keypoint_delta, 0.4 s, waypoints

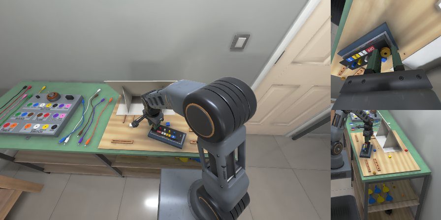R -60 564 371, 0 100 0, -76 0 65, 28. Base. Head 2 50. Camera 661, 0 77 64, 100 0 0

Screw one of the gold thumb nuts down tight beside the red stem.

R500500500510500542489500457 B500500500
